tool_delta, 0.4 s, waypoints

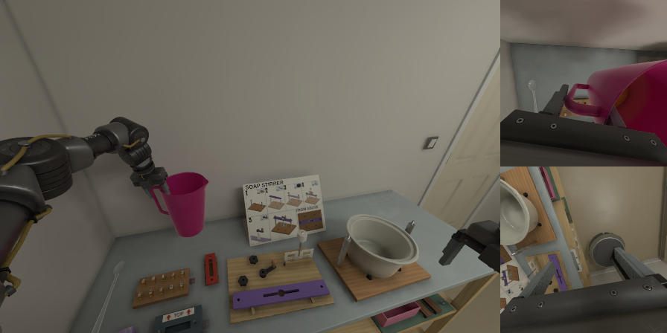R 446 368 208, 0 100 0, 20 0 -98, 110. L -365 437 609, 8 97 21, 99 -9 5, 56. Base. Head 11 27. Camera 755, 0 45 89, 100 0 0

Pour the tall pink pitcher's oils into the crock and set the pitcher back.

R501502500500500500500 L504584435497500499491 B500500499
